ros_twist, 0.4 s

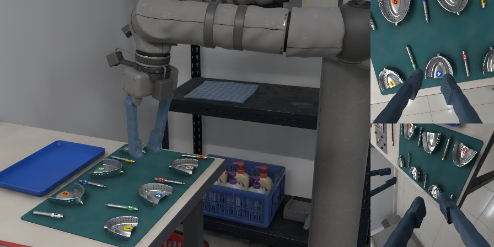R 537 -98 1014, 36 64 -68, -23 -64 -73, 22. L 678 162 959, 10 -11 -99, -95 -32 -6, 30. Camera 958 945 1323, -40 -84 -36, -90 44 -3

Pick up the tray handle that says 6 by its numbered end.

right_twist: {linear: {x: 0.037, y: 0.002, z: -0.021}, angular: {x: 0.38, y: -0.02, z: -0.11}}
right_gripper: {position: 0.022}
left_twist: {linear: {x: 0.129, y: 0.000, z: -0.115}, angular: {x: -0.18, y: 0.05, z: 0.90}}
left_gripper: {position: 0.030}
